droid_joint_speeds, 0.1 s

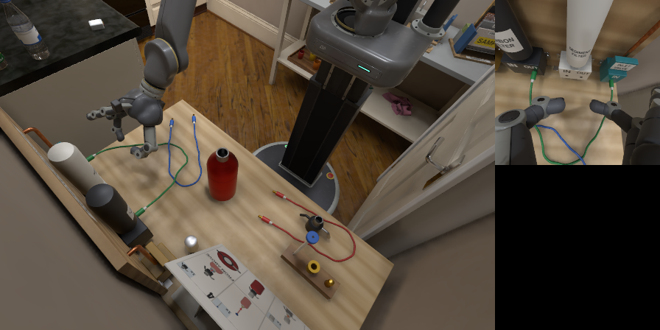R joints 66 63 40 105 38 -17 4, 665 -312 175, 63 -10 -77, -3 -99 11, 39, tips 0 -32 158, 30 125 157, 0 30 160, -30 125 157. Torso joints 948. Camera 816 195 792, -46 -29 -84, -63 77 8

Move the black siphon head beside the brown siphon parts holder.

[-0.23, -0.41, 0.12, 0.63, 0.55, -0.52, 0.16, 0.74, 0.000, 0.000, 0.000, 0.000, 0.000, 0.000, 0.000, 0.000, 0.000, 0.000, 0.000, 0.000, 0.006]
